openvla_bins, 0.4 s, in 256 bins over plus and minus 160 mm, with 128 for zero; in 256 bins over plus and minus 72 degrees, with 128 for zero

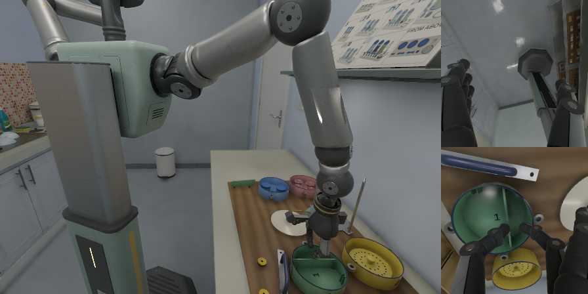R 266 289 573, 0 90 44, -2 -44 90, 13, tips 0 -16 145, 23 92 138, 0 15 147, -23 94 137. L -544 -362 1124, -2 94 35, 94 13 -31, 126, tips 0 76 145, 23 -74 147, 0 -74 147, -23 -74 147. Base. Camera 1367, 2 -94 -35

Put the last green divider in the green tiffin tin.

109 100 183 128 125 127 29 128 128 128 128 133 124 128 128 128 128 130 126 128 128 128 128 128 128 255 128 128 128 128 128 128 128 128 128 128 128 128 128 128 128
